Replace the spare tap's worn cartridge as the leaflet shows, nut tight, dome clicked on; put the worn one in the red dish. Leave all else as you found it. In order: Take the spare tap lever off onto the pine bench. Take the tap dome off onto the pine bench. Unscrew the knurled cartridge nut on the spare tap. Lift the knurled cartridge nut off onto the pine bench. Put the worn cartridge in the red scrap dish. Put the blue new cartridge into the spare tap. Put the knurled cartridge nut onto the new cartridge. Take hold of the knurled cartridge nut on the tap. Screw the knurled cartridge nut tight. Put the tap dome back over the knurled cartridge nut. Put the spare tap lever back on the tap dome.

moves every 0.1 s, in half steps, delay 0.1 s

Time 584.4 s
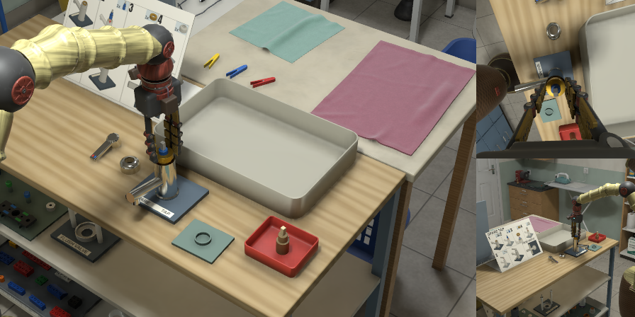C540 R461782596500600500579500562042e409676512

R500498498500602500500
R500498498500564500500
R500498498500526500500
hold
hold
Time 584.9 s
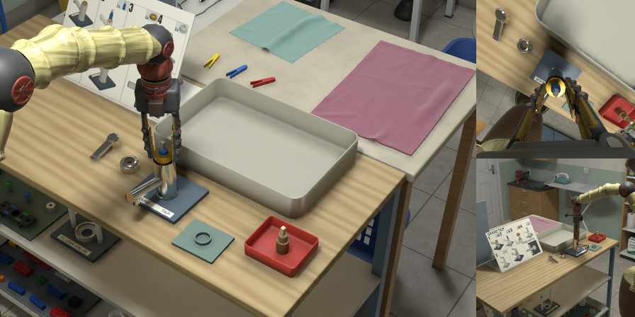C540 R461782596500600500600500499042e409676512

R500498498500530500500
R500498498500556500500
R500498498500546500500
R500498498500520500500
hold
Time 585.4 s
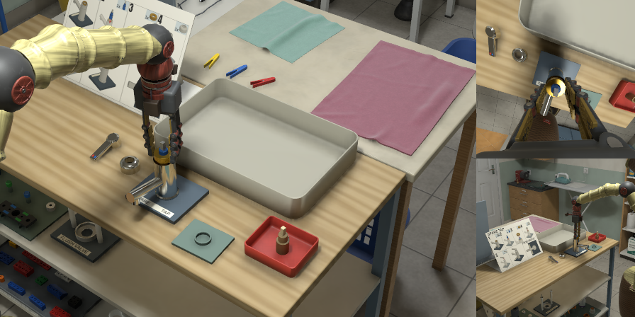C540 R461782596500600500596500473042e410676512

hold
R500498498500500500510
hold
hold
hold
hold
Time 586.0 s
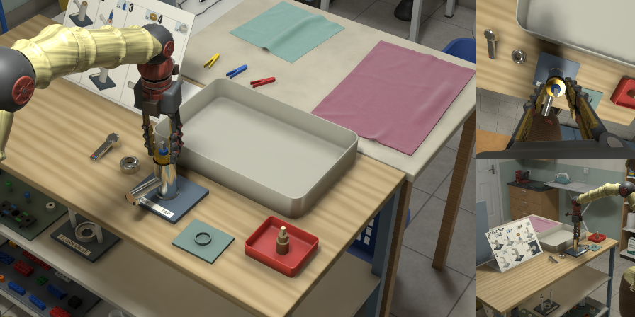C540 R461782596500600500596500471049e410676512

hold
R498494496500494500500
R500496496500466500500
R500496498502434500500
R500498498502408502500
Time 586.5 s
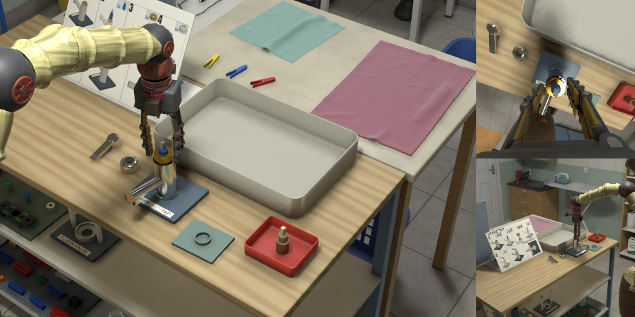C540 R461782596500600500599500486052e410676512

R500496498500392500500
R500496496500382500500
R498496498500380500500
R498496496500382500500
R500498496500382500500
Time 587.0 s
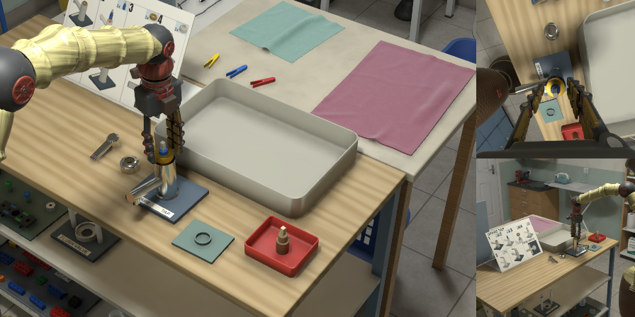C540 R461782596500600500568500573052e410676512

R500496496500382500500
R500496498500382502500
R500496498502380502500
R500498498502380500500
R500498496502382500500
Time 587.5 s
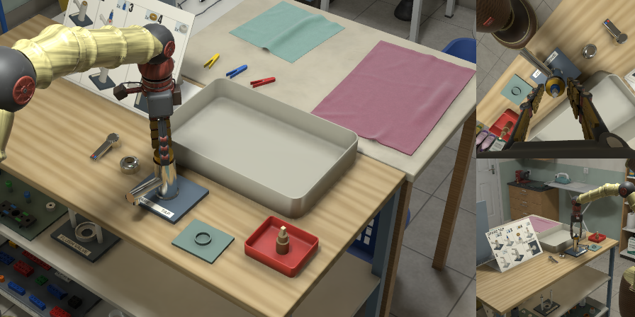C540 R461782596499600500471500596052e410676512

R498496496500382500500
R500496496500382500500
R500496498500380500500
R500496498500382500500
R500496498502382500500
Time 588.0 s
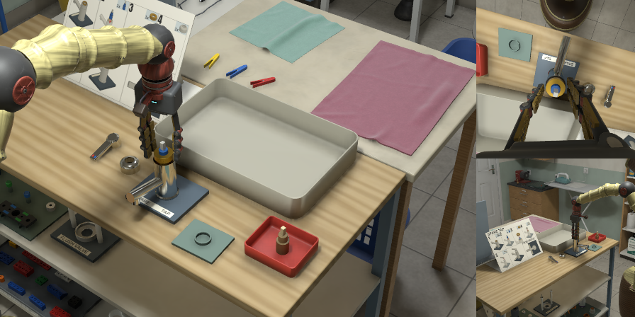C540 R461782596500600500403500523052e410676512

R500498498502382500500
R500498496502380500500
R498496496500380500500
R498496498500382500500
R500496498502382500500
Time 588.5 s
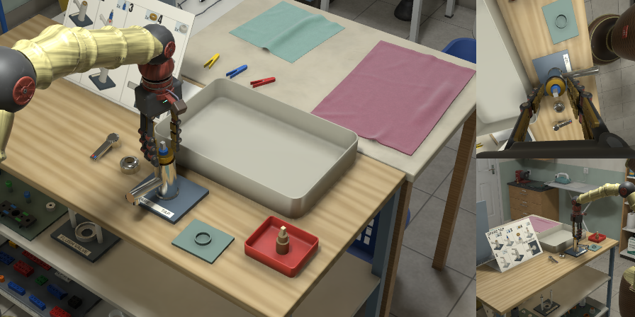C540 R461782596500600500431499428052e410676512

R500498498502382500500
R500496496502382500500
R498496496500384500500
R500496496500394500500
R500496498502412500500
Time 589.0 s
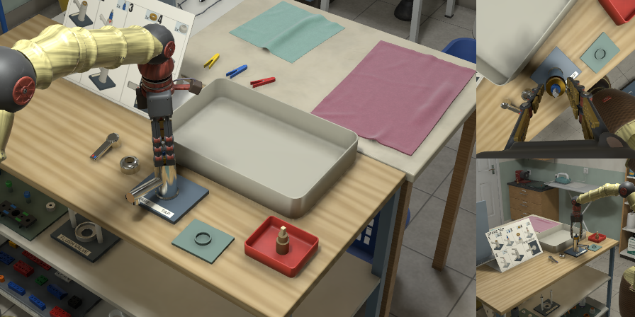C540 R461782596500600499534500406052e410676512

R500496498502448500500
hold
hold
R498498498500500500460
R500498498500500500460
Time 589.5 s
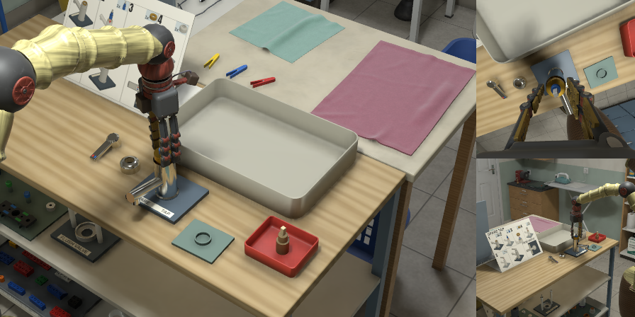C540 R461782596500600500554500416052e410676512

R500496496500500500460
R500496496
R498496496500500500460
R498496498500500500460
R498496498500500500490
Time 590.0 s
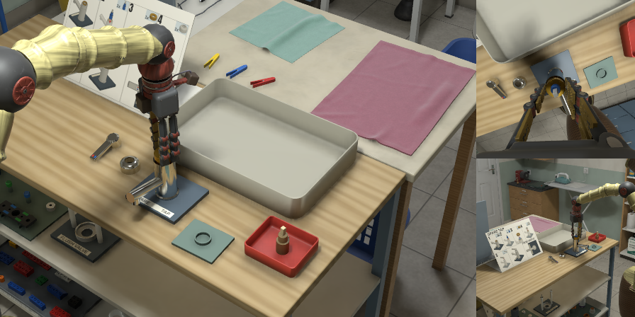C540 R461782596500600500554500416043e410676512

R498496498500500500490
R498496498500506500490
R498496498500532500500
R498498498500564500500
R498498498500594500500
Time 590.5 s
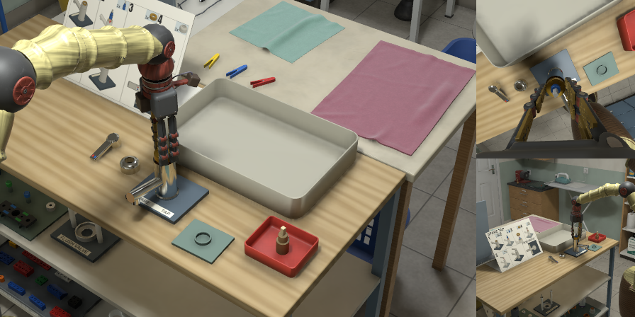C540 R461782596500600500542500409042e410676512

R498498498500610500500
R498498498500618500500
R498498498500620500500
R498498498500620500500
R498498498500620500500
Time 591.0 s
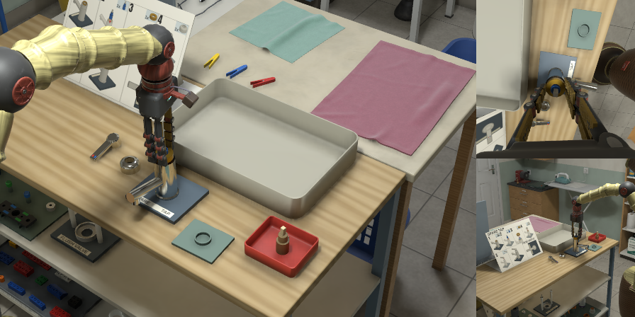C540 R461782596500600500441500419042e409676512

R498498498500622500500
R500498498500622500500
R500498498500620500500
R500498498500620500500
R500498498500620500500
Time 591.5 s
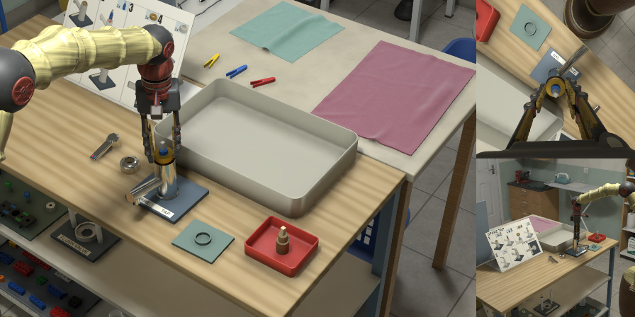C540 R461782596500600500400500500042e409676512

R500498498500618500500
R500498498500618500500
R500498498500618500500
R500498498500620500500
R500498498500620500500
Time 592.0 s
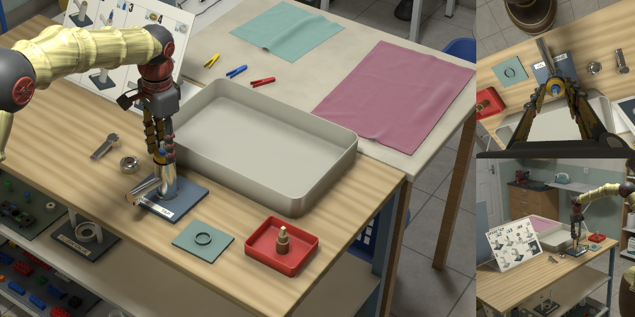C540 R461782596500600500450500586042e410676512

R500498498500618500500
R500498498500618500500
R500498498500620500500
R500498498500620500500
R500498498498618500500
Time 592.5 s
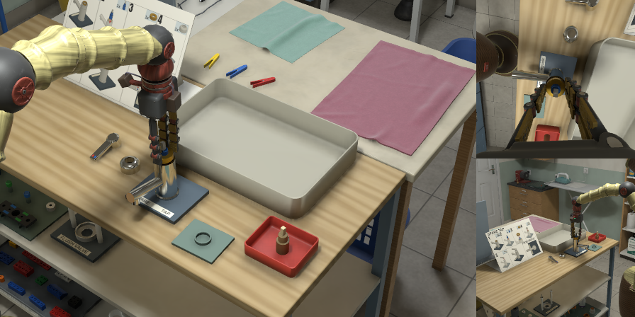C540 R461782596500600500549500587042e410676512

R500498498498618500500
R500498498500618500500
R500498498500618500500
R500498498500606500500
R500498498500588500500
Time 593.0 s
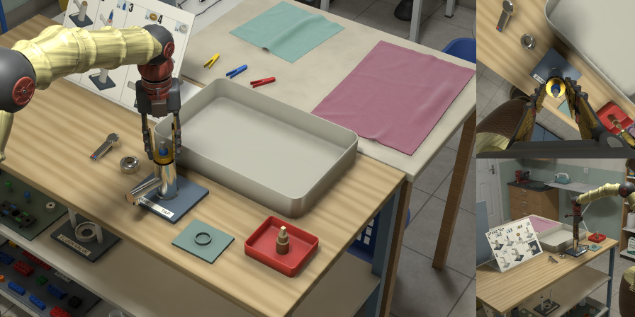C540 R461782596500600500600500503042e410677512

R500498498500552500500
hold
hold
R498496498500500500500
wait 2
R500496498500500500510
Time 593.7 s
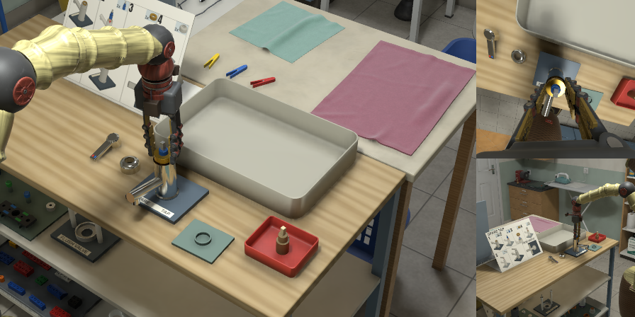C540 R461782596500600500596500471042e410677512

hold
hold
hold
hold
R498498496
hold
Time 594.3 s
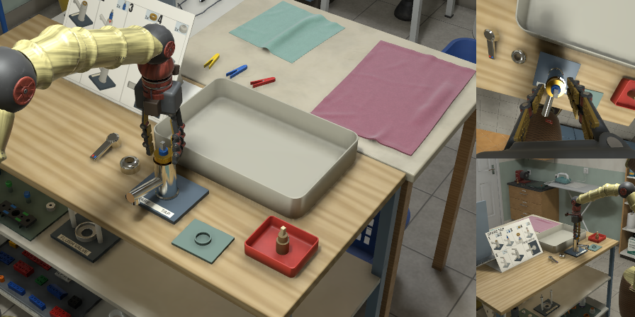C540 R461782596500600500596500471052e410677512

hold
R500496496502482500500
R500496498502450500500
R500496498500420500500
R500496498500398500500
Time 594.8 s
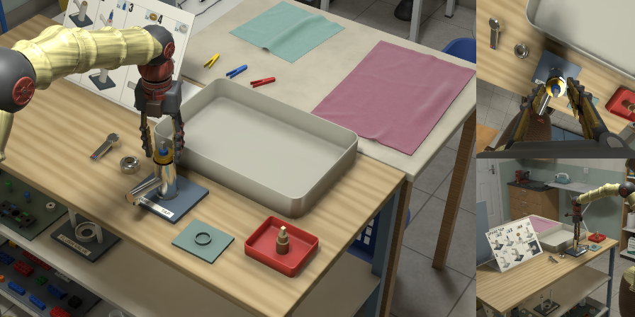C540 R461782596500600500600500493052e410676512

R500496496500386500500
R500496496502382500500
R498496496502380500500
R500496498500380500500
R500496498500382500500
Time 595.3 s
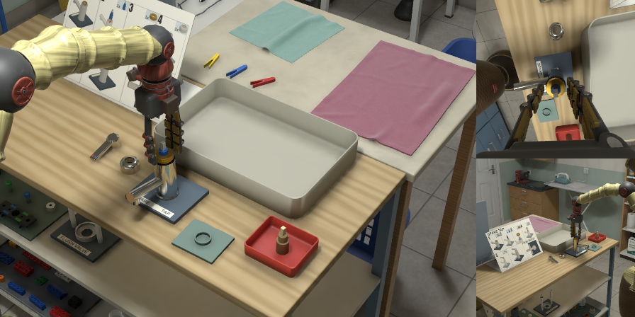C540 R461782596500600500551500586052e409676512

R500498498500382500500
R500498496500382500500
R500496496500380500500
R500496498500382500500
R500496498500382500500
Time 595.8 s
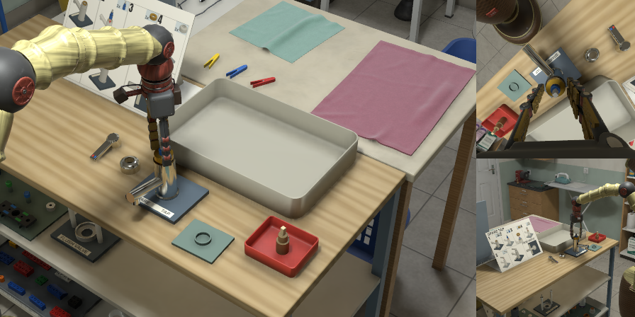C540 R461782596500600500461500592052e410677512

R498498498500382500500
R498496496500380502500
R500496496500380502500
R502496496502382500500
R500498498502382500500
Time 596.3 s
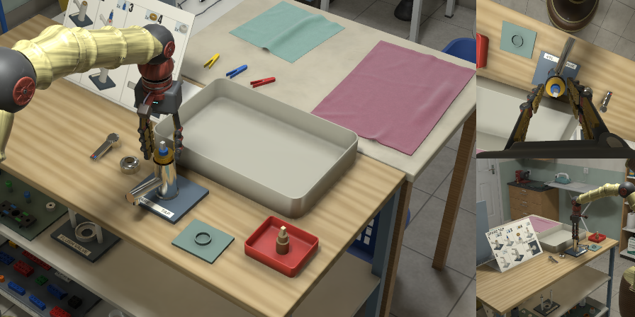C540 R461782596500600500401500513052e410677512

R498498496500382500500
R498496498500382500500
R500496498502382500500
R500496498502380500500
R500496496500380500500
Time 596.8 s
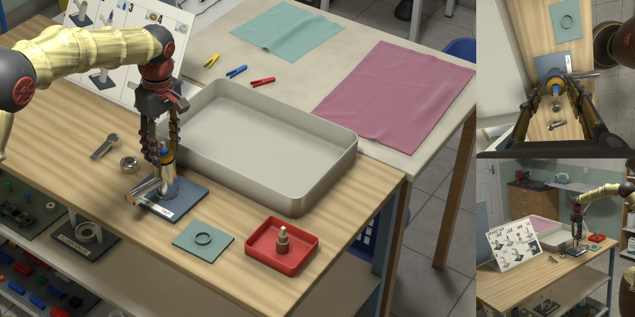C540 R461782596500600500438500421052e410677512

R498496496500382500500
R498498498502382500500
R500498498502388500500
R500496496500402500500
R500496496500430500500
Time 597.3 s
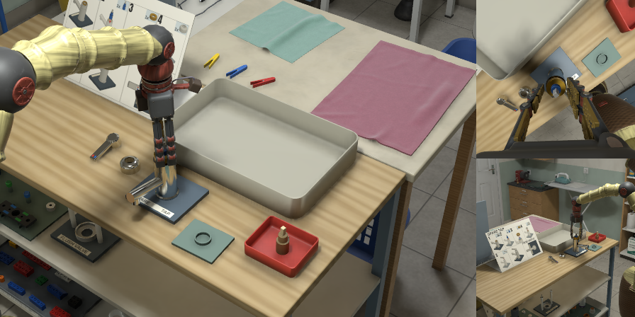C540 R461782596500600500534500406052e410677512

R498496498500466500500
hold
R500496498
R500498496502500500460
R500498496502500500460
